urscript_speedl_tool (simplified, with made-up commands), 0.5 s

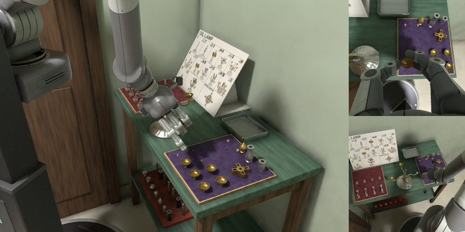R 13 576 897, 50 85 17, 35 -2 -94, 27, tips 0 -27 176, 30 5 176, 0 24 178, -30 98 174. Base. Camera 712, 0 51 86, 100 1 0

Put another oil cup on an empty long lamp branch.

speedl(in_tool([0.034, -0.015, -0.030, 0.16, -0.33, -0.36]), a=5)
rq_move(234)
set_thumb([0.000, 0.000, 0.000])
set_index([0.000, 0.000, 0.000])
set_middle([0.000, 0.000, 0.000])
set_ring([0.000, 0.000, 0.000])
set_base([0.000, 0.000, 0.000])
